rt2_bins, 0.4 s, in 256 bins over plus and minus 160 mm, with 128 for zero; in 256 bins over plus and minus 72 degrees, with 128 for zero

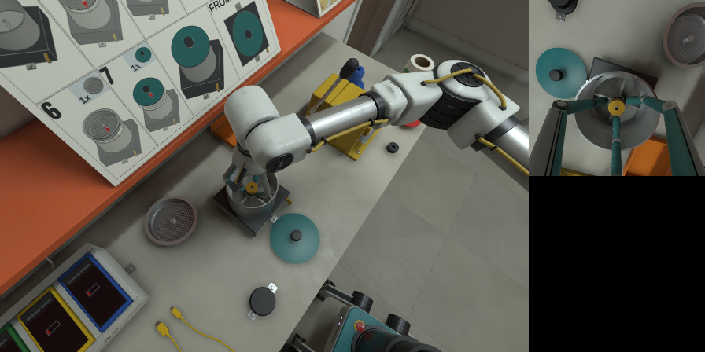R 659 -122 104, 0 0 -100, 95 -33 0, 38, tips 0 -25 199, 22 14 199, -23 12 199. Camera 508 110 725, 20 -40 -89, -84 -53 5

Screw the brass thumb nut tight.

0 128 128 128 128 128 213 197 128 128 128 128 128 128 128 129 128
